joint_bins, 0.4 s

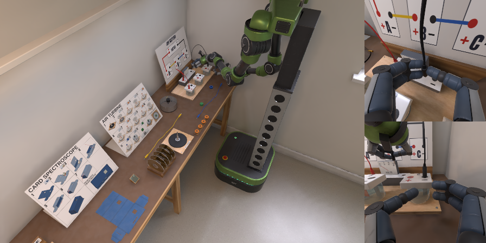R joints 27 -19 80 100 -69 -34, 478 -242 899, 100 -1 1, -1 -100 7, 24, tips 0 -21 130, 12 20 131, -12 20 131. L joints -46 19 68 139 34 -30, 632 -122 955, 80 36 -48, 33 -93 -14, 4, tips 0 10 128, 12 -11 130, -12 -11 131. Torso joints 726. Base. Camera -161 1421 2138, 34 -59 -73, -87 -48 -2

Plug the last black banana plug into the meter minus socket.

128 128 128 128 128 128 48 128 128 128 128 128 128 128 128 128 128 145 83 95 109 164 0 128 128 128 128 128 128 128 128 128 128 128 128 128
